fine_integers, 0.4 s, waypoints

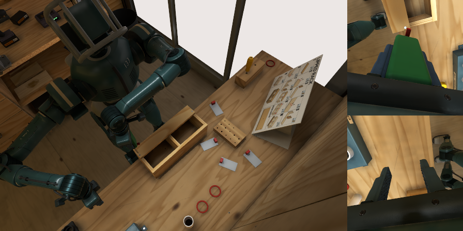R 386 -376 219, 0 -2 -100, -100 3 0, 50. L 333 -137 300, 1 2 -100, 87 -50 0, 42. Base. Camera 765 -205 1147, -40 28 -87, 69 72 -8
38606,-37593,21910,21799,-22449,146,5047,33341,-13703,29979,-27105,-15700,-243,4180,0,0,0

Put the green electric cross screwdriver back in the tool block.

38563,-37604,21835,21797,-22445,143,5047,33337,-13726,30338,-27096,-15707,-243,3157,5,12,1
